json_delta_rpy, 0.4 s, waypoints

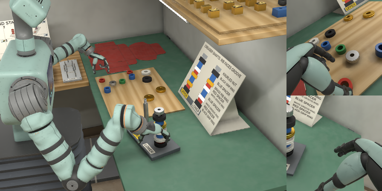R 440 -219 967, 0 34 -94, 100 0 0, 81, tips 13 -10 103, 18 89 104, 3 90 105. L 284 611 874, 0 -38 -92, -100 3 -1, 42, tips 12 -2 105, 12 -77 105, 5 -36 62. Base. Camera 293 -1304 1765, 10 87 -49, 99 -15 -6

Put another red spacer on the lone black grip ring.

{"right": {"position": {"x": 0.1, "y": -0.5, "z": 0.1}, "thumb": {"thumb_x": -0.1, "thumb_y": 0.0, "thumb_z": 0.0}}, "left": {"position": {"x": -3.0, "y": 7.8, "z": -21.1}, "rotation": {"roll": 0.5, "pitch": 0.4, "yaw": 0.3}, "grip": 0.52, "thumb": {"thumb_x": 0.0, "thumb_y": 0.5, "thumb_z": 0.0}, "index": {"index_x": 0.0, "index_y": -0.3, "index_z": 0.0}, "middle": {"middle_x": 0.0, "middle_y": 0.2, "middle_z": -0.5}}}
